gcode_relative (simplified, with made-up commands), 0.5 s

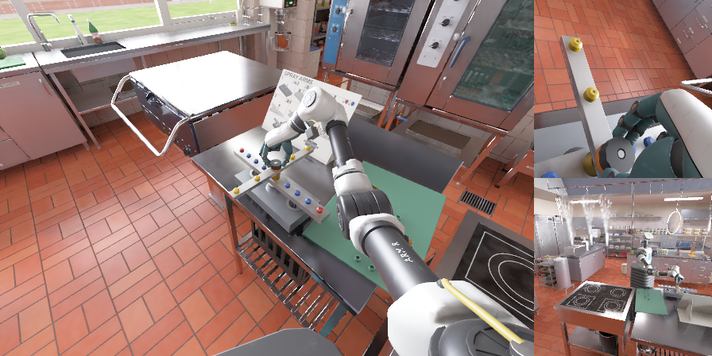R 590 -220 163, 0 0 -100, 36 93 0, 30, tips 16 25 124, 23 70 125, 6 71 125, -10 40 64, -21 39 58. Base. Head -17 44. Camera 72 -29 622, 69 -21 -69, -29 -96 0

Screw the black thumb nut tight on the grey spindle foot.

G91 G1 X-1.8 Y0.4 Z0.4 A0.0 B-0.2 C-39.8 S14.4
M100 (thumb) 1.9 3.8 -0.9
M100 (index) 0.3 -2.4 0.1
M100 (middle) -0.5 -3.3 -0.5
M100 (ring) 0.1 0.3 -3.9
M100 (little) -0.3 0.2 -2.3
